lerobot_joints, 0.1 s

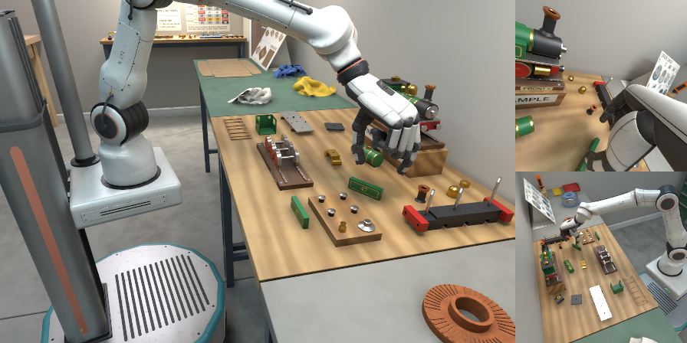R joints 43 17 91 -28 42 16, 552 -480 932, 1 -2 -100, 51 -86 3, 44, tips 22 21 177, 21 111 178, 9 62 105, -14 57 94, -30 55 85. Torso joints 362. Base. Camera 19 -937 1260, 39 78 -48, 90 -44 1
{"j1.pos": 42.6, "j2.pos": 17.2, "j3.pos": 90.6, "j4.pos": -28.5, "j5.pos": 41.9, "j6.pos": 16.5, "grip.pos": 32, "thumb_x.pos": 21.5, "thumb_y.pos": 21.4, "thumb_z.pos": 176.6, "index_x.pos": 21.1, "index_y.pos": 111.4, "index_z.pos": 178.5, "middle_x.pos": 9.1, "middle_y.pos": 62.1, "middle_z.pos": 105.0, "ring_x.pos": -14.2, "ring_y.pos": 57.5, "ring_z.pos": 94.0, "little_x.pos": -30.1, "little_y.pos": 55.1, "little_z.pos": 84.8, "t1.pos": 362.1, "forward.pos": 0.0, "left.pos": 0.0, "turn_left.pos": 0.0}

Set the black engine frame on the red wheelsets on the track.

{"j1.pos": 42.7, "j2.pos": 17.0, "j3.pos": 90.7, "j4.pos": -28.3, "j5.pos": 41.9, "j6.pos": 16.3, "grip.pos": 32, "thumb_x.pos": 21.6, "thumb_y.pos": 21.4, "thumb_z.pos": 176.6, "index_x.pos": 21.2, "index_y.pos": 111.8, "index_z.pos": 178.5, "middle_x.pos": 9.2, "middle_y.pos": 62.1, "middle_z.pos": 104.6, "ring_x.pos": -14.2, "ring_y.pos": 57.5, "ring_z.pos": 93.5, "little_x.pos": -30.0, "little_y.pos": 55.5, "little_z.pos": 84.4, "t1.pos": 362.1, "forward.pos": 29.4, "left.pos": -7.3, "turn_left.pos": -0.1}
